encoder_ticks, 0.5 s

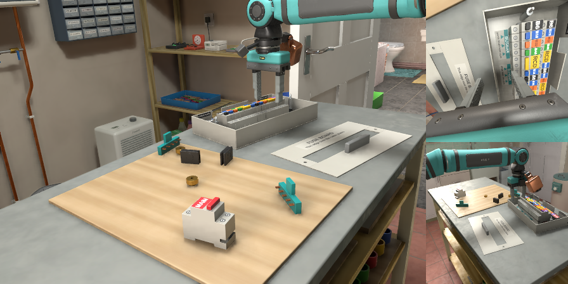R joints 1 17 77 0 86 92, 833 -12 117, 0 -1 -100, 100 -4 0, 61. Base. Camera 235 829 377, 65 -67 -35, -73 -68 -6
2057,2243,2919,2044,3028,3091,61,0,0,2048

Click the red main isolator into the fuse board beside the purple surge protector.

1946,2186,2996,2045,3007,3149,61,0,0,2048
